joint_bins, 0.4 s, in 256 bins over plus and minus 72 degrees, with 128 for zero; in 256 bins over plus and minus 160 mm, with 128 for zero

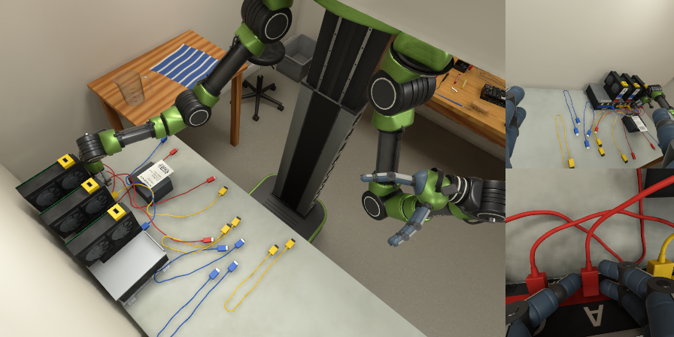R joints 20 38 55 -30 -76 -106, 678 -470 910, 11 11 -99, -2 99 11, 17, tips 0 -17 144, 12 17 146, -12 17 147. L joints 67 19 137 133 -107 100, 368 351 1346, 81 -50 -30, -40 -85 34, 126, tips 0 75 145, 12 -74 147, -12 -74 147. Torso joints 689. Base. Camera 810 293 1934, -46 -31 -83, -64 76 7

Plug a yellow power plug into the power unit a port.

129 124 140 129 122 125 57 128 124 130 128 132 128 128 132 128 128 128 128 128 128 128 255 128 128 128 128 128 128 128 128 128 128 128 128 128
